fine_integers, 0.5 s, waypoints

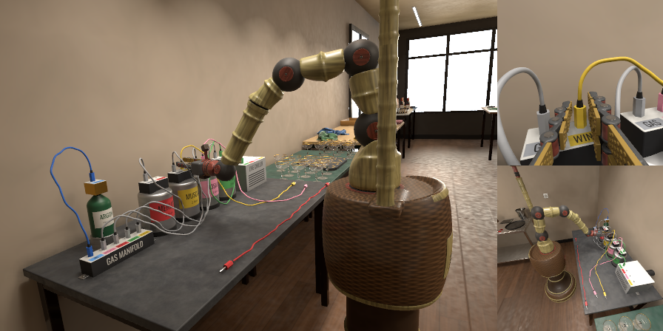R 813 51 997, 97 -26 -1, -26 -97 0, 24. Base. Camera -141 1105 1265, 50 -84 -21, -87 -50 -6
81335,5147,99685,20885,-2745,20780,2376,0,0,0

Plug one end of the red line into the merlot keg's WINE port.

64004,10324,100910,22366,-6172,18657,2772,0,2,0
